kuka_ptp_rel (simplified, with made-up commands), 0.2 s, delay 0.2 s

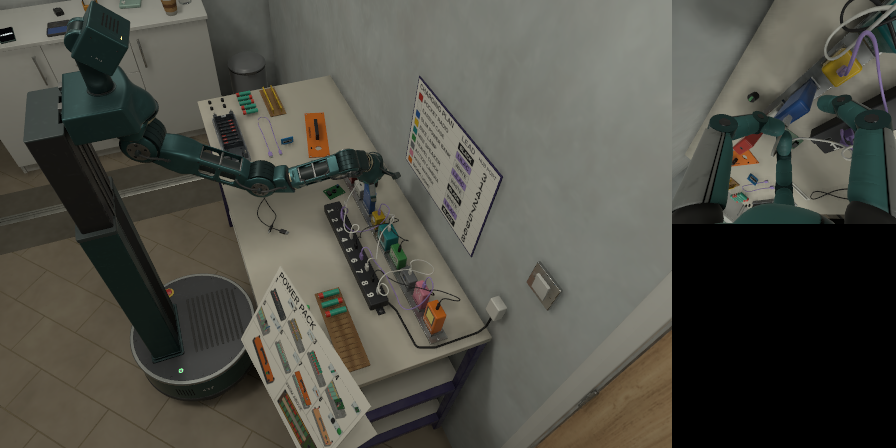R joints 20 58 55 37 -69 150, 728 -118 140, 23 24 -94, -93 -22 -28, 31, tips 0 -8 136, 45 26 152, -9 5 137. Torso joints 624. Base. Camera 221 -1145 1298, 22 60 -77, 94 -34 1

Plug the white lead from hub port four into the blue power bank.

PTP_REL {A1 0.07, A2 -0.11, A3 -0.12, A4 0.10, A5 0.14, A6 -0.21}
GRIP(31.7)
SET_thumb({thumb_x 0.0, thumb_y -24.2, thumb_z 3.4})
SET_index({index_x -22.7, index_y -12.8, index_z -15.0})
SET_middle({middle_x -20.7, middle_y 13.4, middle_z 3.5})
